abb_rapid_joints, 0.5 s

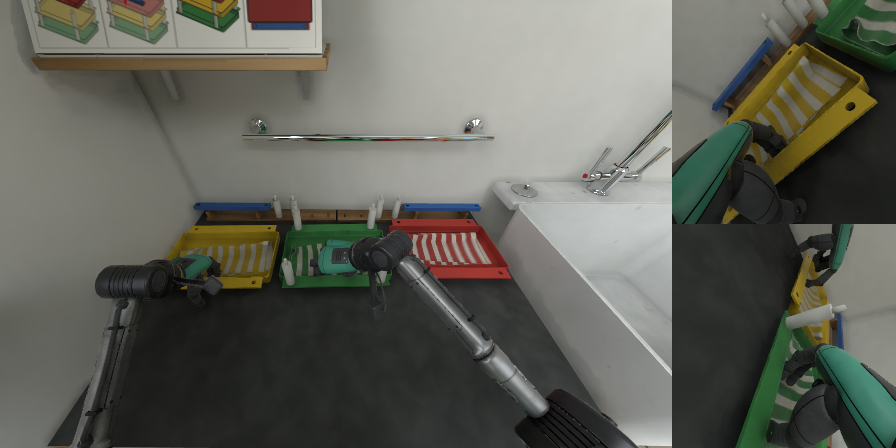R joints 30 19 -36 107 37 -67 -50, 506 3 27, 43 -4 -90, 11 99 1, 50, tips 14 14 124, 23 79 125, 7 80 125, -10 40 66, -21 39 60. L joints 3 12 10 125 10 -81 -5, 459 312 22, 0 14 -99, -100 1 0, 56, tips 15 -12 125, 24 -83 126, 7 -82 125, -10 -41 66, -22 -39 60. Torso joints 199. Base. Head 0 33. Camera 168 0 511, 73 0 -69, 0 -100 0
T_ROB_R: MoveAbsJ [30.5,18.7,-36.3,106.9,37.5,-67.1,-49.9], vmax, fine, tool0;
T_ROB_R: g_MoveTo 50.1;
T_ROB_R: Set_thumb [14.3,14.4,124.2];
T_ROB_R: Set_index [23.1,79.3,125.3];
T_ROB_R: Set_middle [6.8,79.8,125.3];
T_ROB_R: Set_ring [-9.9,39.9,66.5];
T_ROB_R: Set_little [-21.0,38.8,59.9];
T_ROB_L: MoveAbsJ [2.6,12.1,9.9,124.9,9.7,-80.9,-5.2], vmax, fine, tool0;
T_ROB_L: g_MoveTo 55.8;
T_ROB_L: Set_thumb [15.2,-11.6,124.6];
T_ROB_L: Set_index [23.9,-82.6,125.6];
T_ROB_L: Set_middle [6.6,-82.1,125.1];
T_ROB_L: Set_ring [-10.0,-40.6,66.4];
T_ROB_L: Set_little [-21.6,-38.9,59.5];
Set_torso [199.0];
Set_base [0.0,0.0,0.0];
Set_head [0.1,32.9];

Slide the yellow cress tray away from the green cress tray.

T_ROB_R: MoveAbsJ [27.4,20.2,-36.8,111.6,35.7,-67.6,-47.9], vmax, fine, tool0;
T_ROB_R: g_MoveTo 49.8;
T_ROB_R: Set_thumb [15.4,14.4,124.3];
T_ROB_R: Set_index [24.0,78.8,125.3];
T_ROB_R: Set_middle [6.7,79.9,125.3];
T_ROB_R: Set_ring [-10.0,39.9,66.4];
T_ROB_R: Set_little [-20.8,38.7,59.9];
T_ROB_L: MoveAbsJ [-2.1,13.2,10.2,129.1,10.5,-80.5,-3.5], vmax, fine, tool0;
T_ROB_L: g_MoveTo 55.0;
T_ROB_L: Set_thumb [15.3,-11.5,124.6];
T_ROB_L: Set_index [23.9,-81.4,126.0];
T_ROB_L: Set_middle [5.6,-81.1,126.1];
T_ROB_L: Set_ring [-10.0,-40.6,66.5];
T_ROB_L: Set_little [-21.3,-38.8,59.5];
Set_base [-0.1,0.0,0.0];
